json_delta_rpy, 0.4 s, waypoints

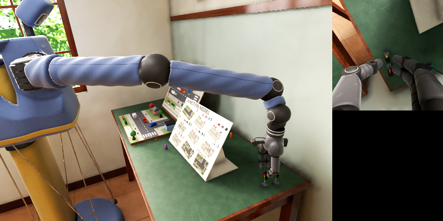R 942 -700 94, 0 6 -100, 40 92 6, 25, tips 0 -24 177, 15 23 178, -15 23 178. Base. Camera 383 -1256 702, 23 89 -39, 95 -29 -10

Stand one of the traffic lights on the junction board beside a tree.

{"arm": {"position": {"x": 1.5, "y": 0.9, "z": -28.0}, "rotation": {"roll": 0.0, "pitch": 0.1, "yaw": -0.1}, "thumb": {"thumb_x": 0.0, "thumb_y": -0.3, "thumb_z": -0.1}, "index": {"index_x": 0.0, "index_y": 0.4, "index_z": -0.1}, "middle": {"middle_x": 0.0, "middle_y": -0.2, "middle_z": 0.0}}, "base": {"forward": 0.0, "left": -0.1, "turn_left": 0.0}}
